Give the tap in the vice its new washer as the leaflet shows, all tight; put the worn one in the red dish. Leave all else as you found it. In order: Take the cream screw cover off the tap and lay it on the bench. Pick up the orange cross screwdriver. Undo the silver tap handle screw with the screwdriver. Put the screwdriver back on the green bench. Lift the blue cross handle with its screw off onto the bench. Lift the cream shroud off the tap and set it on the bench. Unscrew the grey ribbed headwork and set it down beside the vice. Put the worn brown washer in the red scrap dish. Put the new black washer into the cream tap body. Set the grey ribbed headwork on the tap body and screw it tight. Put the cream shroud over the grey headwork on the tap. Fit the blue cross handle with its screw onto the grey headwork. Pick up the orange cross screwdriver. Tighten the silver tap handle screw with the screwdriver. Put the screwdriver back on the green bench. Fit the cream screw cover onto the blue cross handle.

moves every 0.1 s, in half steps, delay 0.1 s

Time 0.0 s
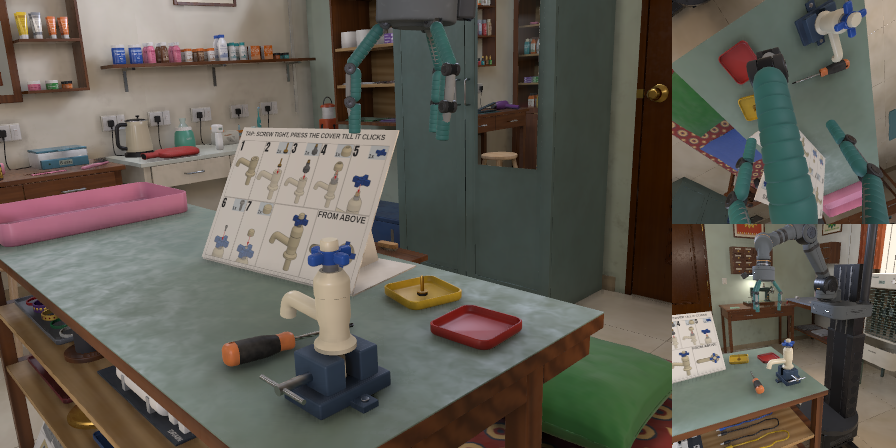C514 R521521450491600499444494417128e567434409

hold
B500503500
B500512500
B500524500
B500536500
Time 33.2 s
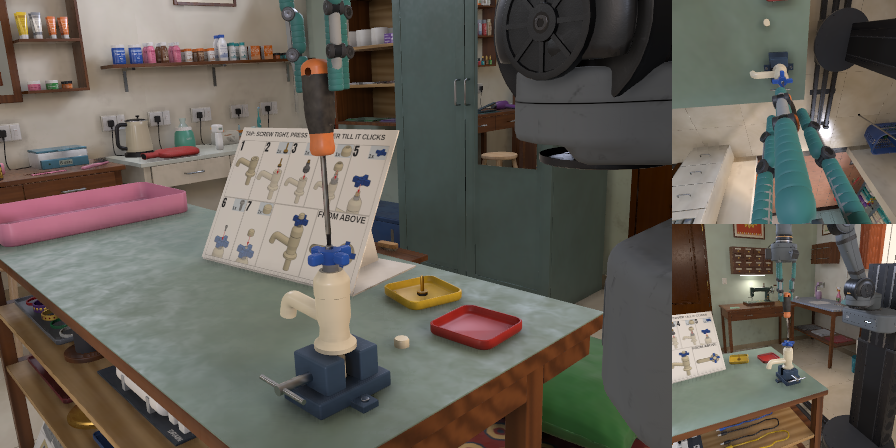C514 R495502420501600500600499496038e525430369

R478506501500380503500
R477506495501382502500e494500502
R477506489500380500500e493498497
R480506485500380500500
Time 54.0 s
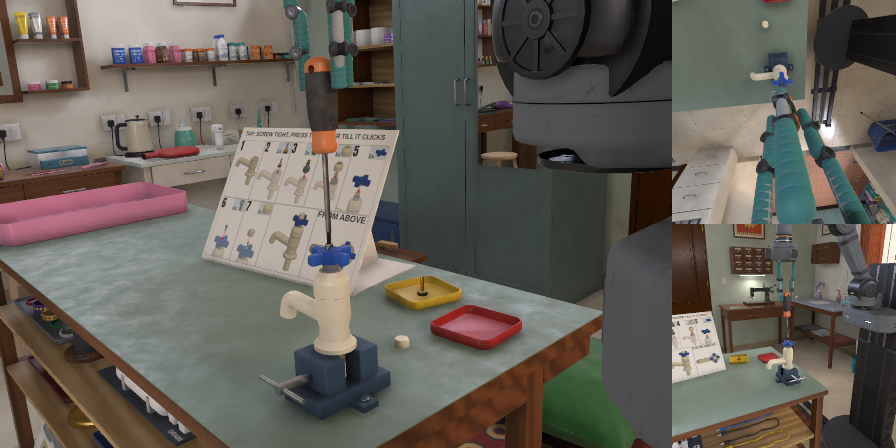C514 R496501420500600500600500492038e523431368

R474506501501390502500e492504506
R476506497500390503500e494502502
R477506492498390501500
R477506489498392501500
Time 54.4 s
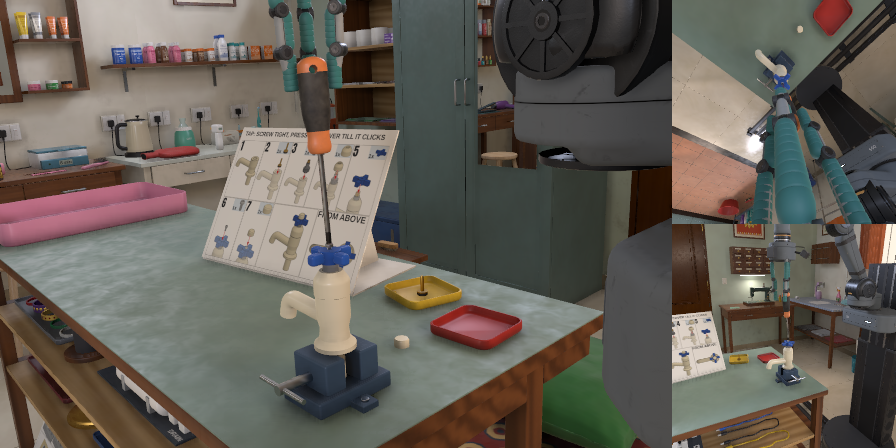C514 R491501420500600500574500567038e522432370

R482506486498392501500
R486506480498390501500
R489506478498390501500
R494506477498390501500
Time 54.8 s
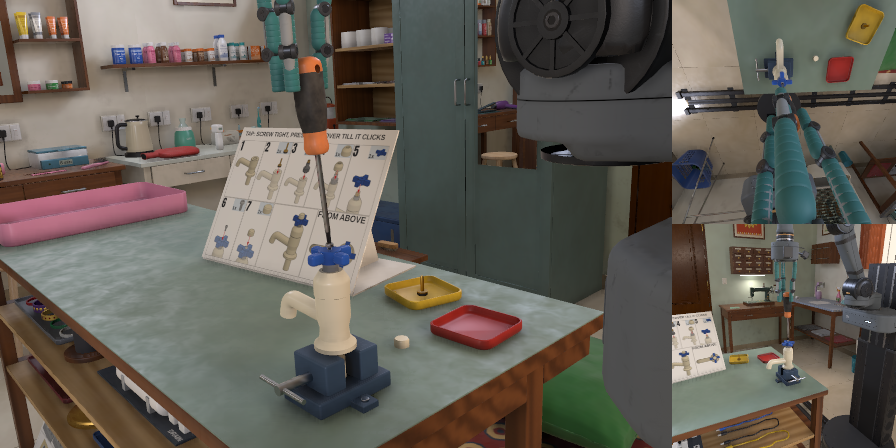C514 R488501417500600501502499600038e522430369

R498506477498392501500
R504506478497392500500
R508506480497390500500e516492488
R512504482497390500500e519492489
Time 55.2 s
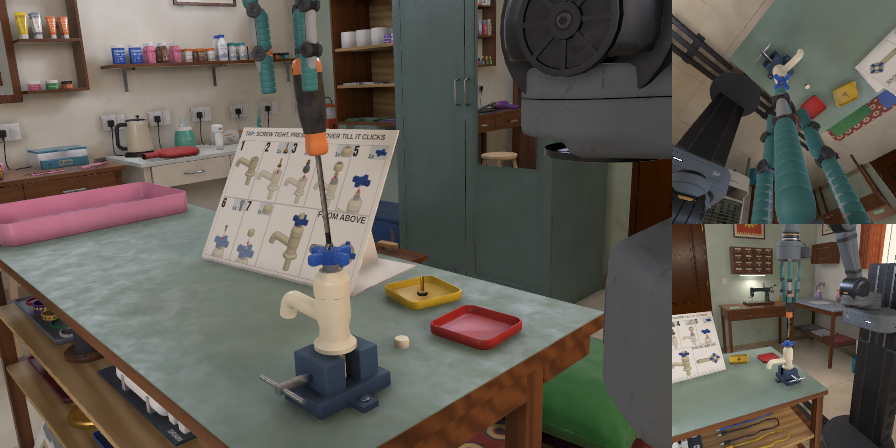C514 R488501411500600501428499570038e526428367

R516506484497400500500e521492492
R510506490498436501500
R503506498497476500500
hold
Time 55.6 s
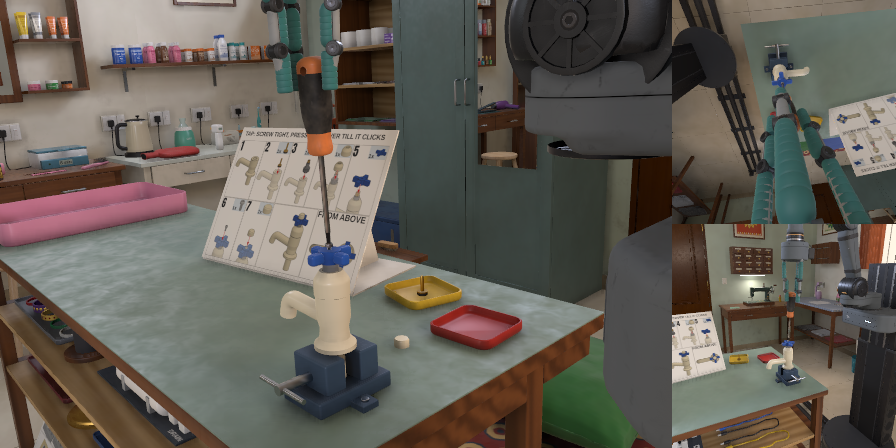C514 R490501409499600501402499519038e530426365

hold
R500494500
R500484503500500500500
R488486528506506491500
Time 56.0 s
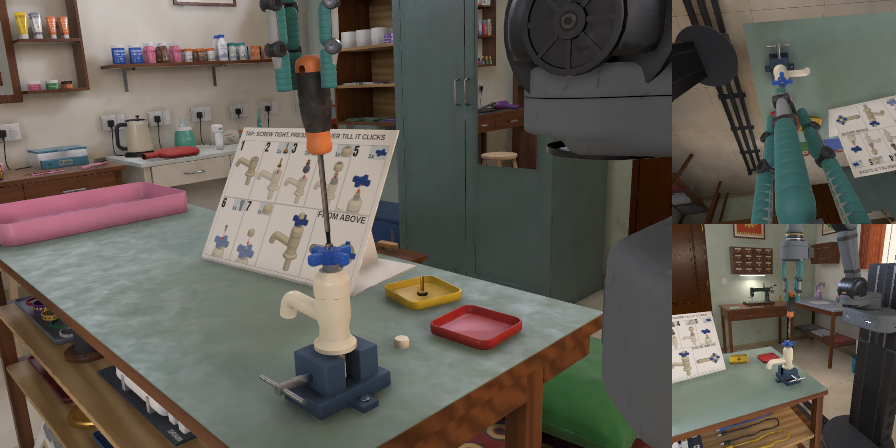C514 R490500409500600500402500519038e529427365

R478500552512512482500
R471536563515514480500
R471570563516514481500
R476586556517512483500
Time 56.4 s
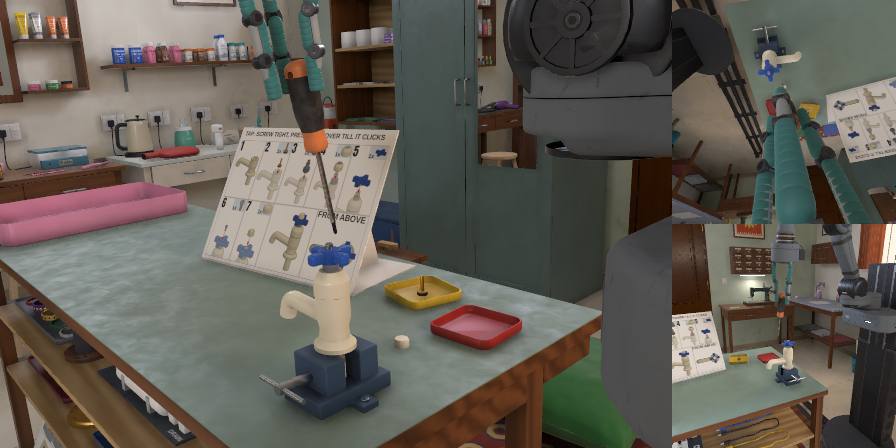C514 R486504420513599507404511527038e520431372

R480588554517512486500
R478590552517510486500
R477590553517510486500
R477590553517510486500
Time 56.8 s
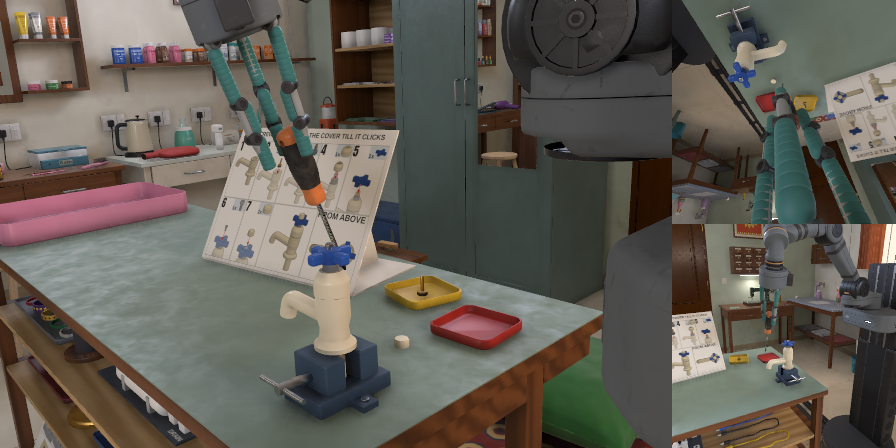C514 R481524431527595516409519537038e506441380

R477590553517510486500
R478590552518510487500
R479588550516510488500
R484580536513506493500
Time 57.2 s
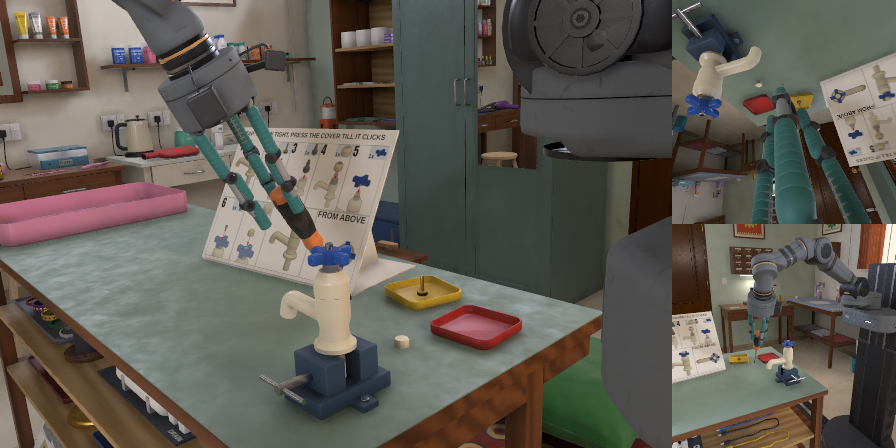C514 R477543442539589523416525547038e493460388

R488570521
R477554499499500508500
R466544483490500517500
R457546474486500525500
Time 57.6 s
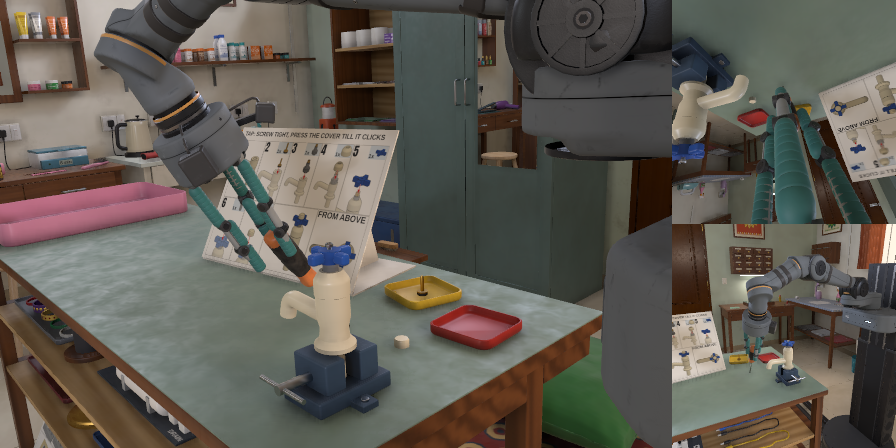C514 R473557445539589524417523550038e488474392

R456556473482500530500
R460564475479500532500
R465568478479502532500e517508520
R473570483479502532500e519512523
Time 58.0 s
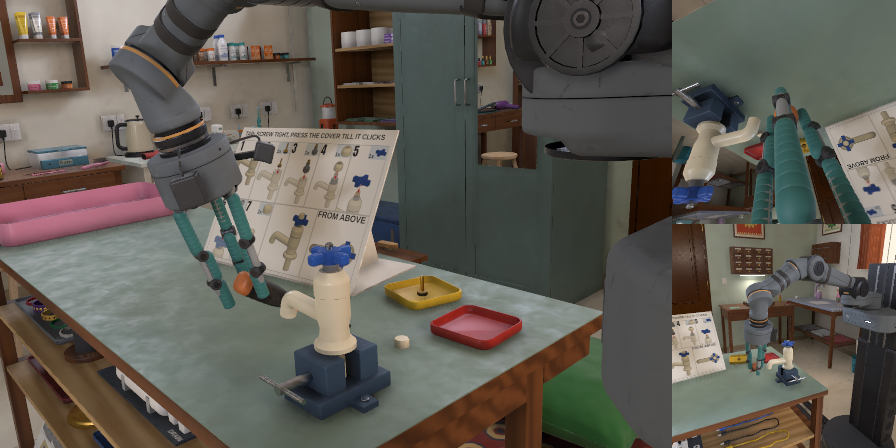C514 R463569439521597513413512547038e489474393

R478566486482500530500
R486556490486500525500
R492546496488500518500
R496534498
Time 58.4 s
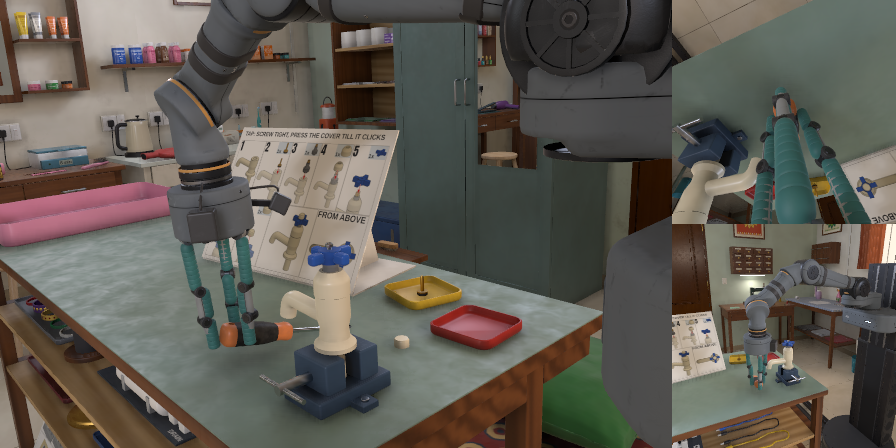C514 R459582436503600502412502547038e492478398

R497526500
R499514498
R499506498
hold
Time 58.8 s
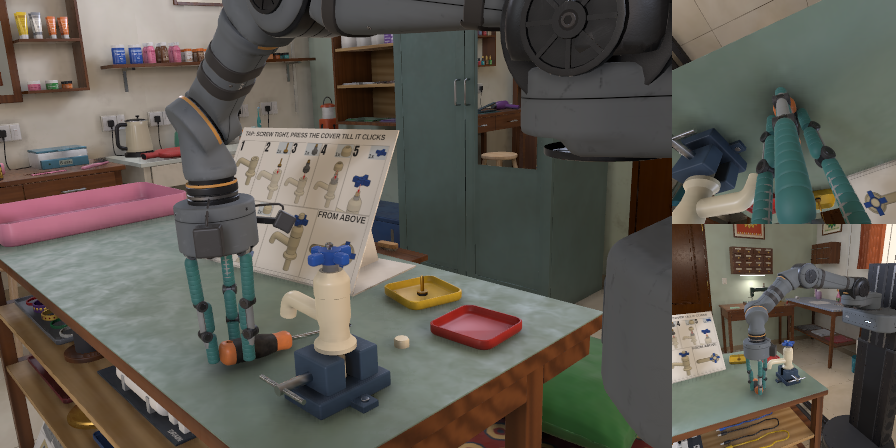C514 R459586436501600501412500547037e493481399

hold
R500500500500500500500
hold
hold
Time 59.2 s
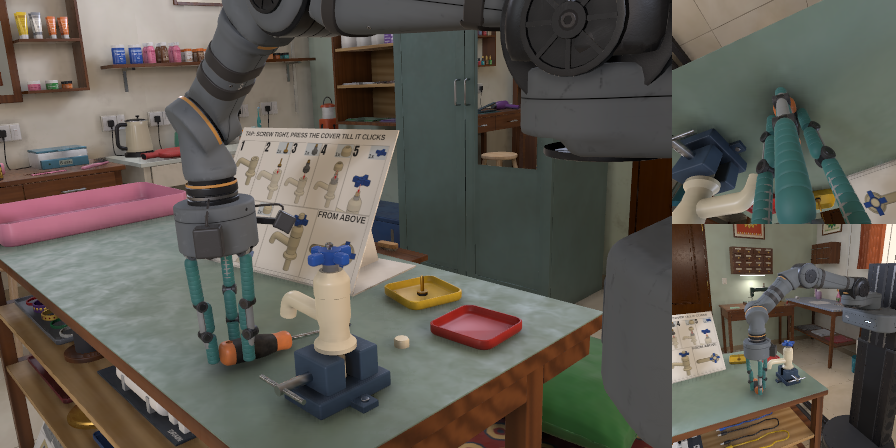C514 R459586436501600501411500547037e492481399

hold
R500500500500500500520
R500502500498500501500
hold
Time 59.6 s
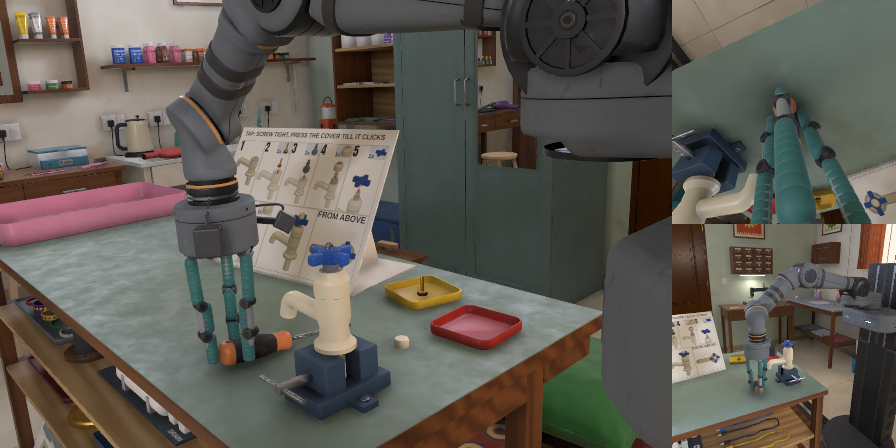C514 R459586436500600501411500546040e493481399

hold
hold
hold
hold
hold
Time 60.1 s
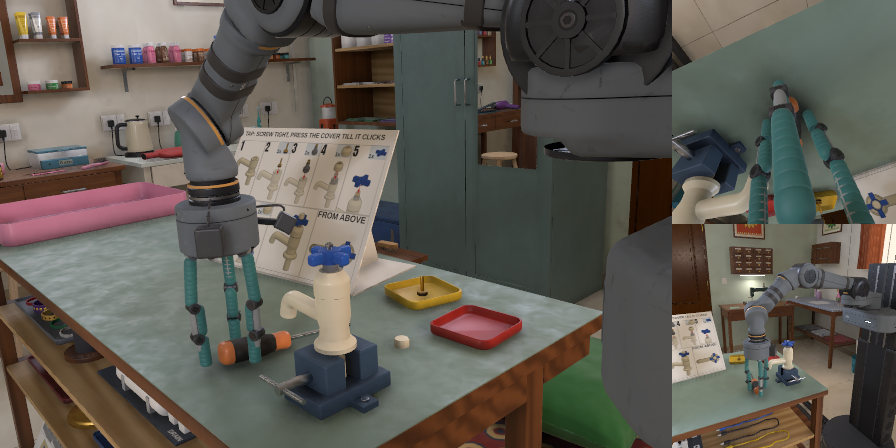C514 R459587436500600500411500547058e493481400

R500490500
R500466500
R500440500502508503500
R502420499506526508500
